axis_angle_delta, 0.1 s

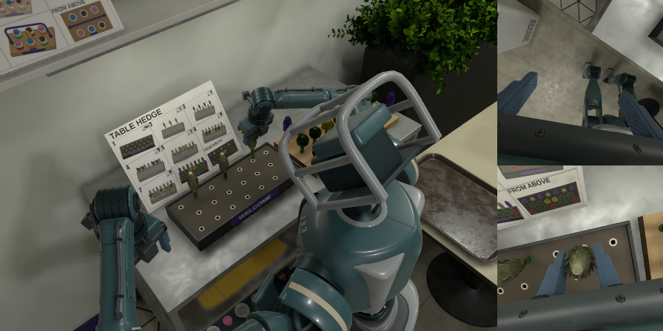R 499 -311 1008, 33 -11 -94, -30 -95 0, 34. L 361 298 1183, 1 0 -100, 0 -100 0, 110. Base. Camera -81 519 1897, 41 -57 -71, -84 -53 -6

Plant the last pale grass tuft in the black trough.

right position: 0.1 0.0 -1.0; gripper: 0.0
left position: 0.0 0.0 0.0
base: 0.0 0.0 0.0
